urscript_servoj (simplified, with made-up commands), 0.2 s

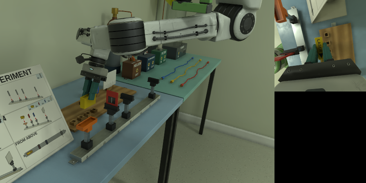R joints -58 83 101 96 -65 -93 51, 793 156 130, 2 36 -93, 100 -2 1, 21. Torso joints 469. Base. Camera 209 901 541, 41 -83 -37, -88 -47 8
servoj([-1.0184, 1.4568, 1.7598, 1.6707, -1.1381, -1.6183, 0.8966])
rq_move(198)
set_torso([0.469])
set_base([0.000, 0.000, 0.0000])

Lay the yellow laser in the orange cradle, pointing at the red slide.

servoj([-1.1623, 1.4485, 1.7145, 1.7629, -1.1162, -1.6656, 0.9647])
rq_move(225)
set_base([0.000, 0.000, 0.0003])
